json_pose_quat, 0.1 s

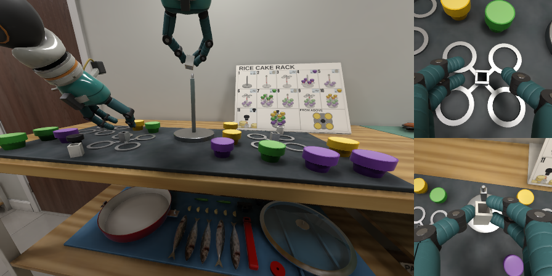R 578 -10 229, 69 -4 -72, -5 -100 0, 13, tips 0 -17 145, 12 12 146, -12 14 147. L 591 186 66, 66 -18 -73, -26 -97 0, 44, tips 0 31 146, 12 -30 147, -12 -30 147. Camera 193 -10 141, 95 -10 -30, -11 -99 0
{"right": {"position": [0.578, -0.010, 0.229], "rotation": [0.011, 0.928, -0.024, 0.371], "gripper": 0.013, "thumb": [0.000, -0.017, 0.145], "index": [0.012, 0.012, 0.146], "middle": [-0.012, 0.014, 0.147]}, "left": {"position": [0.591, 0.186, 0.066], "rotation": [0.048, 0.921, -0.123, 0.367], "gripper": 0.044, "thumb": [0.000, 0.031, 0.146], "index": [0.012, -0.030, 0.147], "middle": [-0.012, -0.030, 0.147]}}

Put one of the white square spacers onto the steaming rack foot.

{"right": {"position": [0.584, -0.011, 0.230], "rotation": [0.017, 0.920, -0.022, 0.391], "gripper": 0.000, "thumb": [0.000, -0.012, 0.144], "index": [0.012, 0.010, 0.146], "middle": [-0.012, 0.009, 0.144]}}
